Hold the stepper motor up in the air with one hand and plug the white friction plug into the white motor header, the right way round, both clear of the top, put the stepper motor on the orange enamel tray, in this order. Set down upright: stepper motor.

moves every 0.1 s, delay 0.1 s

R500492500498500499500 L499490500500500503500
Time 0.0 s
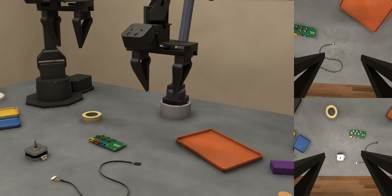C518 R455535453499600502589502454066 L512554416502600500588498453066

R499493500497497498500 L495492499501497504500
R496494499496494496500 L490494496502492505493
R493499496495486493500 L481499493505484506500
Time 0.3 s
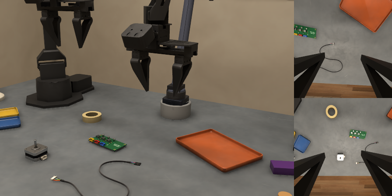C518 R455535453500600502590501455066 L512554416502600501589499454066

R487506493494479490500 L472505489509476507491
R484512489493472488500 L464510487512470507500
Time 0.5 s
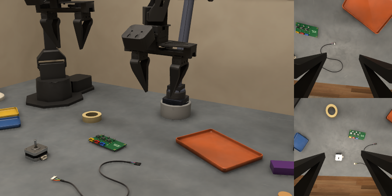C518 R454536452503600501593498463066 L509555415500600504592501462055

R483518486492468487500 L459513485513466508495
R483523484491467487500 L457514485514464508500
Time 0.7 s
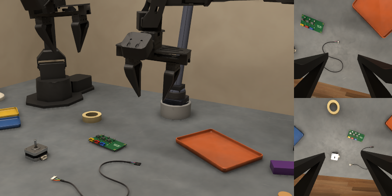C518 R452540450509600500598491480066 L504558414497599510598505478050

R483528483490467486500 L455514486514463509494
R483530482488468487500 L454513486515463509500
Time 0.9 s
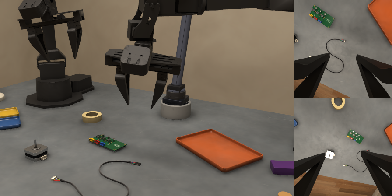C518 R449545447516599499599484500066 L498562412491598516600509499044

R483531482486468487500 L454513485515463510495
R482532481484470488500 L454512484514463510500
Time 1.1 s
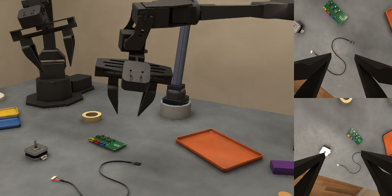C518 R447550445523597496595478520066 L491566410485596522597511521039

R482533480482471490500 L454512484514462510494
R480534479480473492500 L454511484514462509500
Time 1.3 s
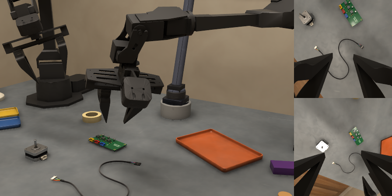C518 R444556442530595494588475540066 L485570408476594525590512541033

R480534479477474493500 L454510484514462509495
R480534479476475496500 L454510483514463510500
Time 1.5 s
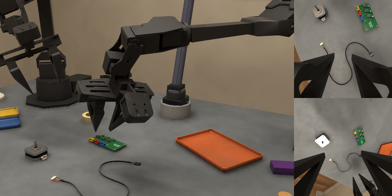C518 R441562439536593489579476556066 L478574406468591526579510561028

R480535478474477498500 L454510483514464510500
R482535480476481500500 L458511485512468510500
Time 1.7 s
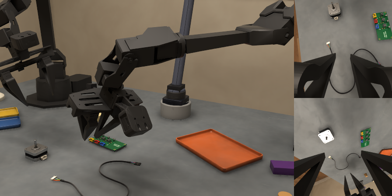C518 R438568436540590483569483571066 L472578404460588526564507576027

R484535484480486500500 L463512489510473508500
R488530489487492500500 L473511493506482507500
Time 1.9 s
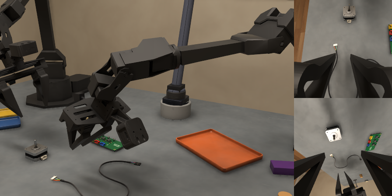C518 R435574433542587476560493580066 L466582402453585524550503587027

R492522493 L483510497503490505497
R496512495 L490504500501497504500
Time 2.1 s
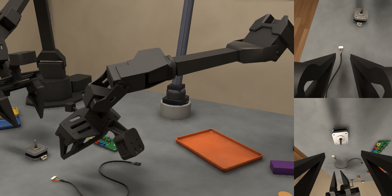C518 R433579431543586472555499583066 L463586400449583522540500592026

R498504497 L494498502
L497495503
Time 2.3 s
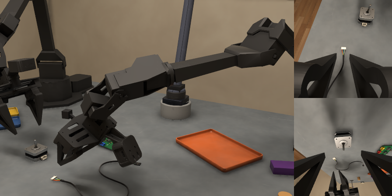C518 R433582431543585472555499583066 L461588400448583521539500592024

L497492503500500502500
hold
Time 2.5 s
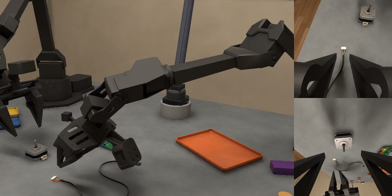C518 R433582431544585472555499583066 L461588400448583522539500592024

hold
R502501498498499500500
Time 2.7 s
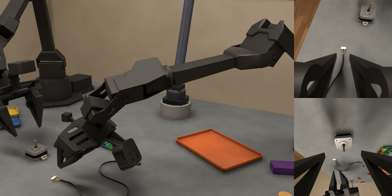C518 R433582431544585472555499583066 L461589400448583522539500592024

R505505497498498501500
R508510494 L495490502500499503500
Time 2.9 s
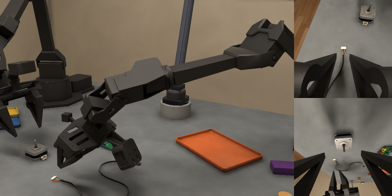C518 R433583431543585471555500583066 L461589400448583522539500592024

R511514491498497502500 L493492502501498503494
R513516490 L491498502502498502500
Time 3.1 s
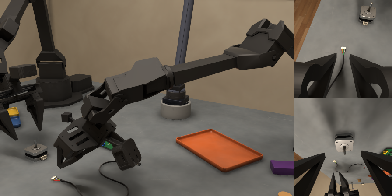C518 R434586430543586472554500584066 L461589400448582521538500592018

R512516489498497501500 L491505503503498501500
R510512489 L490505503
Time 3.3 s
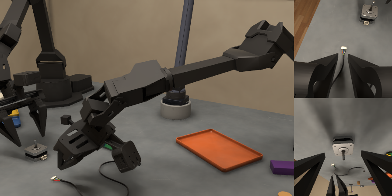C518 R436590430542587473553500585066 L461592400449583522537498593018

R508509489 L491501503
R506505490 L491497503
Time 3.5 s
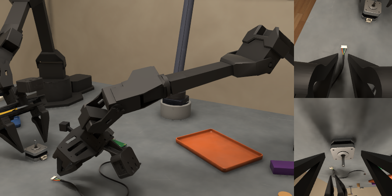C518 R437593429543587474552500585066 L460595400449583523536497593018

R505501490 L491492503
L491489503500500504500
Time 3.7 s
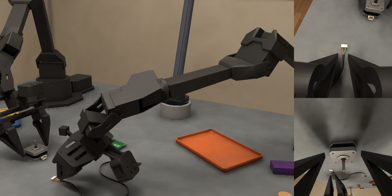C518 R437595429543587474553500585066 L460596400449583523536496593018

R504494492
hold
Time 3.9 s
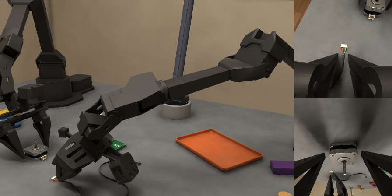C518 R437596429543587474553500585066 L460597400449583523536496593018

hold
R504496497498499500488 L495489503499500503495
R504500500 L497494504499501502500
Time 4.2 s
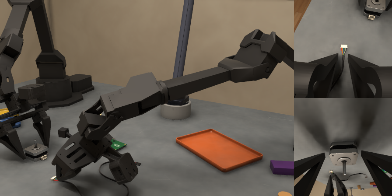C518 R437596429543587474553500585066 L460597400449583523536496593018

R505502501499499500500 L498498504
R504503501 L498500504
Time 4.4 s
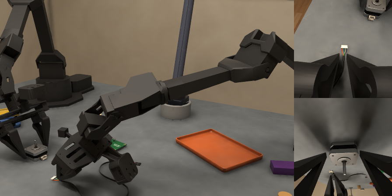C518 R438596428542587473552501585054 L460597400449583523536497593013

R504501500 L497499503
R503499499
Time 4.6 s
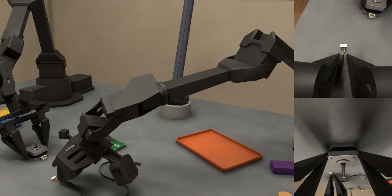C518 R438597429542587474552500585054 L460598401449583523537497593013

L497496503
R503498499499500500460 L497496503500500502487
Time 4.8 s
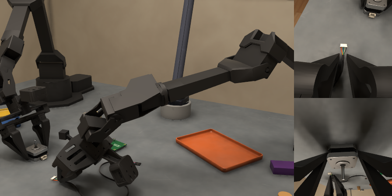C518 R438597429542587474552500585054 L460598400449583523537497593013

R503498499499500500460
R503498499499500500460
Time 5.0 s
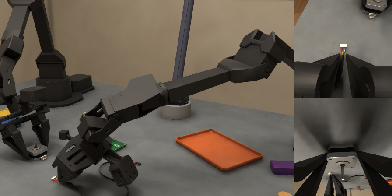C518 R438597429543587474552500585042 L460598401449583523536496593004

R503498499499500500460
R502498499499500500490
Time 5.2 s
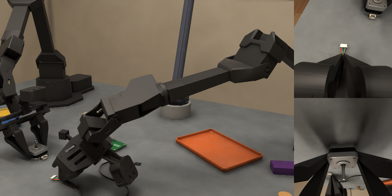C518 R438597429543587474552500585041 L459598401448582523536497593003

R502498499499500500490
R502498499499500500490
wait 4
R502486496497500500500 L496478500499501503500
R502474494496500500500 L495462499498500505500
R506463494 L502452499
R513454494495499500500 L511446500498500505500
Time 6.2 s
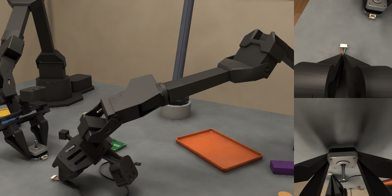C518 R438597429542587474553499585041 L460598401449583523536496593003

R527454494 L526448504499500504500
R542461496495498499500 L540458508499501504500
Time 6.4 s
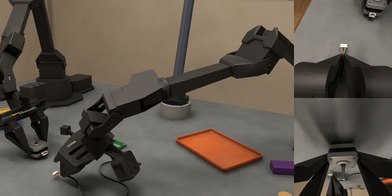C518 R439592430542587474553499585041 L462593402449583523537497593003

R555468498 L552465511499501504500
R564472499496497499500 L560468512499501504500
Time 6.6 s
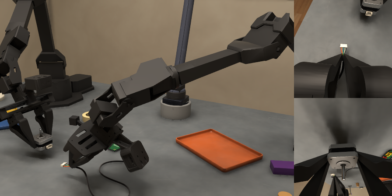C518 R445589430542587475553499585041 L469590404449583524538497592003

R568472498 L565468513
R569470498494497499500 L566468513498500504500
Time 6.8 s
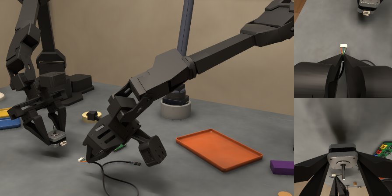C518 R454588431543587476552498585041 L479588406450583524539497592003

R569470498 L567470513498500504500
R569471498494497499500 L567472514498501504500
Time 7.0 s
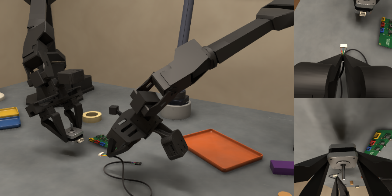C518 R465586432543587476551498586041 L490586409450583524540497592003

R569472498 L567474514
R569475499 L567476514499500504500
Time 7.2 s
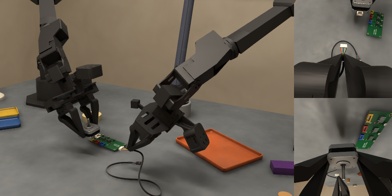C518 R475583433543587476550500587041 L501584411450583524541498591003

R569477500496497499500 L567477514499500504500
R569478500 L567479514498501504500
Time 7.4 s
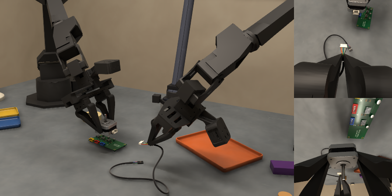C518 R485581433543587475550500587041 L512581414449583524542499591003

R570478500496497499500 L567480514
R570477501 L567481515498501503500
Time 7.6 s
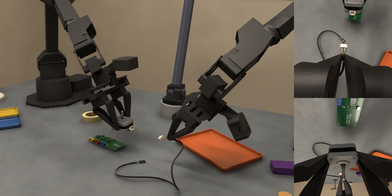C518 R495580434543587476548500588041 L522579416449582524543500590003

R570477501496497499500 L565483515
R568476501 L560486515498501502500
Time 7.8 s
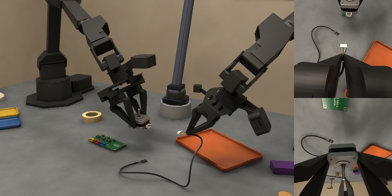C518 R505579435543587476548501588041 L533577419449582524543501590003

R562478499496498499500 L546490515498501502500
R555479497 L529494514498501502500
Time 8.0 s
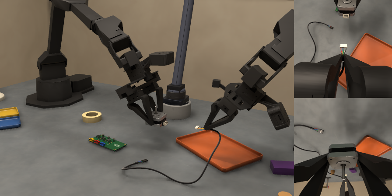C518 R515577435543587476547502588041 L542576421448582524544501590003

R544481493496499499500 L508496512
R533483491 L493497510499500501500
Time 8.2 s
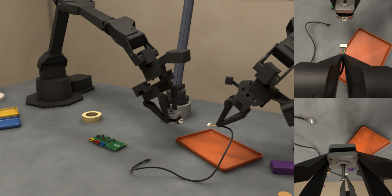C518 R523576436542587476546502589041 L547575423448582524544502590003

R523484490 L486496508
R516484491 L486496506
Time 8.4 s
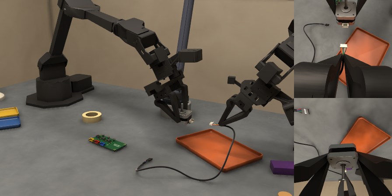C518 R528576435542588476545503589041 L547576425449582523544502590003

L487494502
hold
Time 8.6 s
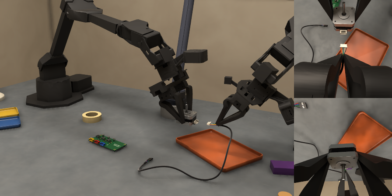C518 R529577434541588475546503589041 L545576426449583524544502590003

hold
R507484498
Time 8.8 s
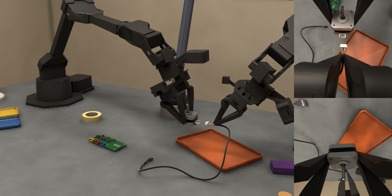C518 R530576433541588475546504589041 L545576426449583523544502590003

L494494499
L494496501500500503500
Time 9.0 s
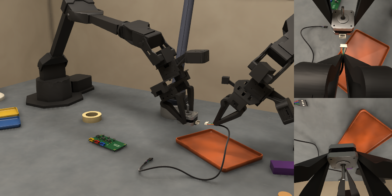C518 R530577433541588475546504589041 L545576426449583523544502590003

L493499503501500504500
L492500503501499505500
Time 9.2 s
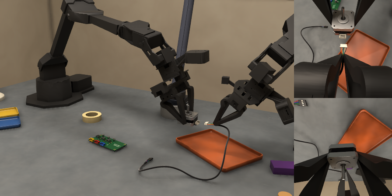C518 R530577433541588475546504589041 L544576426448582523544502590003

L492502503502499505500
hold
